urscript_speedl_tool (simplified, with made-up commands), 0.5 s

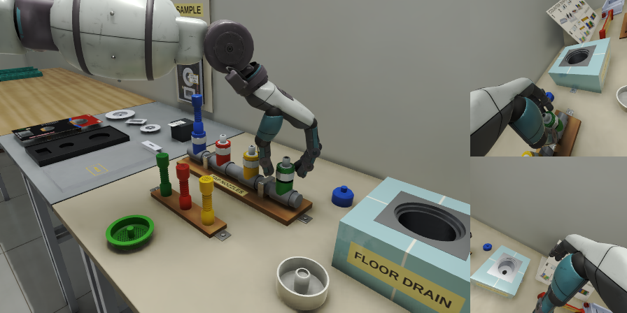R 309 23 226, 0 100 0, 77 0 64, 119, tips 21 -14 152, 30 130 154, 6 130 155. L 99 280 537, -2 100 -1, -99 -2 -14, 43, tips 22 -26 153, 34 -90 155, 9 -89 154. Base. Camera 379, 0 43 90, 100 0 0

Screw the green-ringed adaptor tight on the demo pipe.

right: speedl(in_tool([0.000, 0.000, 0.000, 0.00, 0.00, 0.00]), a=5)
right: rq_move(0)
right: set_thumb([0.000, 0.000, 0.000])
right: set_index([0.000, 0.000, 0.000])
right: set_middle([0.000, 0.000, 0.000])
left: speedl(in_tool([0.000, 0.000, -0.001, 0.01, -0.01, -1.26]), a=5)
left: rq_move(163)
left: set_thumb([0.000, 0.000, 0.000])
left: set_index([0.000, 0.000, 0.000])
left: set_middle([0.000, 0.000, 0.000])
set_base([0.000, 0.000, 0.000])
